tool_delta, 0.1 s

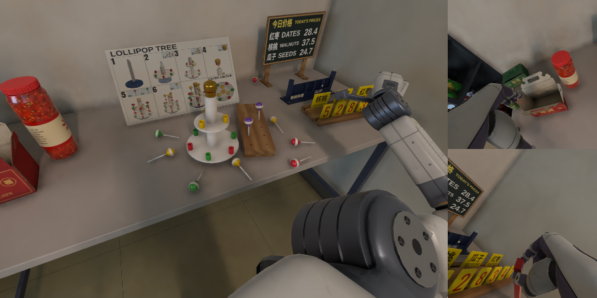R 467 318 615, 36 68 64, 39 -73 57, 4, tips 15 35 124, 15 63 125, 7 45 63, -10 43 56, -22 42 51. L -482 84 237, 0 100 0, 75 0 -66, 96, tips 15 12 123, 21 -106 124, 4 -106 125, -13 -107 122, -28 -104 102. Base. Head -48 42. Camera 477, 0 66 75, 100 0 0

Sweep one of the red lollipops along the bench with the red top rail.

R496511494495502518496t506538479i508462479m500500500r500499500l501500500 B500500500 E501500
